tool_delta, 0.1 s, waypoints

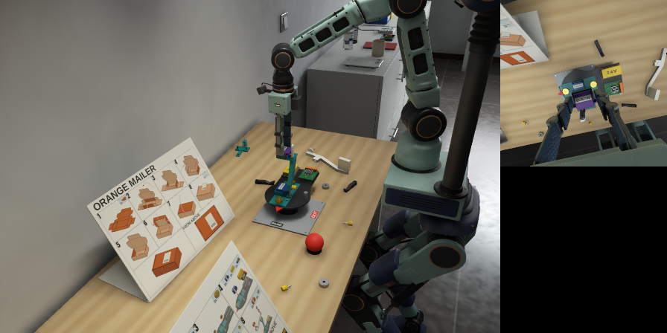R 78 632 1214, 0 100 0, 42 0 91, 51. Base. Camera 865, -2 50 86, 100 4 0

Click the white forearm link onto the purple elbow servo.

R499501478500501500500 B500500500
